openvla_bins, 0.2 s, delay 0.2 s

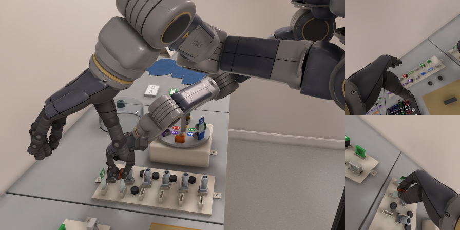R -143 165 861, -6 89 45, -97 -16 18, 0, tips 15 40 124, 24 53 125, 6 53 125, -10 40 65, -21 40 58. L -129 50 466, -1 90 44, 98 9 -16, 96, tips 15 12 123, 21 -106 124, 4 -106 125, -13 -107 122, -28 -104 102. Base. Camera 612, 1 -90 -44

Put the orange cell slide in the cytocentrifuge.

135 109 127 129 103 118 0 128 128 128 128 127 129 128 128 128 128 128 127 128 128 128 128 128 128 128 128 128 255 128 128 128 128 128 128 128 128 128 128 128 128 128 128 128 128 128 128
